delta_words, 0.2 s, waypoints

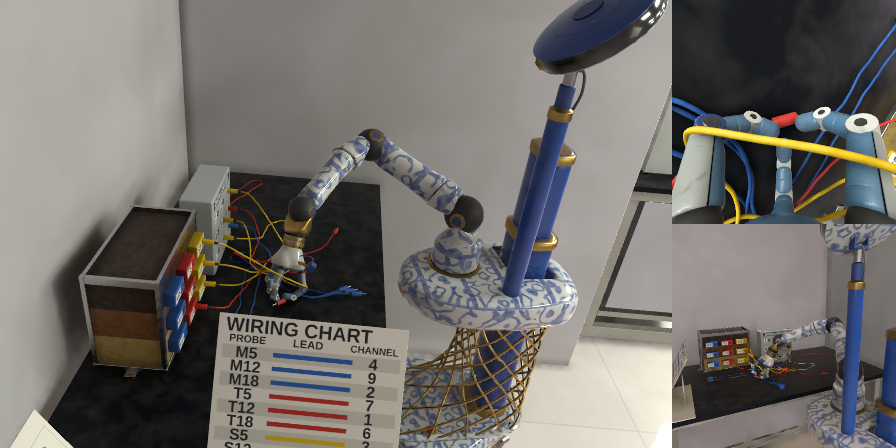R -80 984 1262, -19 86 -47, -96 -27 -11, 22, tips 0 -14 125, 19 12 133, -18 10 132. Base. Camera 990, 4 50 86, 100 -7 0

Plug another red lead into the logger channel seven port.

R left 14 up 20 away 19 cw 1 open 4t500493508i498498498m503498499 B500500500
